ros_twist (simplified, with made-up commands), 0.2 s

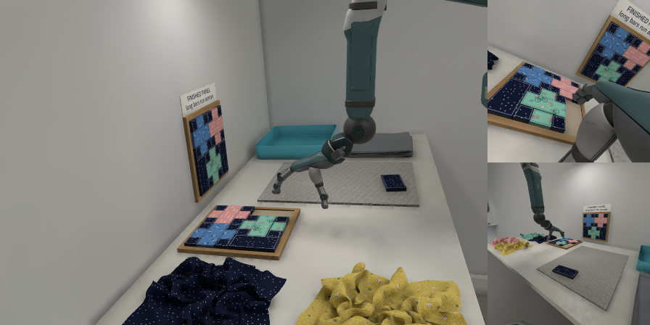R 556 -156 85, 26 14 -95, 78 -61 13, 96, tips 16 -24 116, 22 118 117, 4 118 118. Base. Camera 685 837 518, 0 -95 -30, -99 3 -10

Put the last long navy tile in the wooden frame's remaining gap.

twist: {linear: {x: -0.204, y: -0.122, z: 0.018}, angular: {x: 0.13, y: -0.04, z: -0.53}}
gripper: {position: 0.096}
thumb: {thumb_x: 0.000, thumb_y: 0.000, thumb_z: 0.000}
index: {index_x: 0.000, index_y: 0.000, index_z: 0.000}
middle: {middle_x: 0.000, middle_y: 0.000, middle_z: 0.000}
cmd_vel: {linear: {x: 0.000, y: 0.000}, angular: {z: 0.00}}
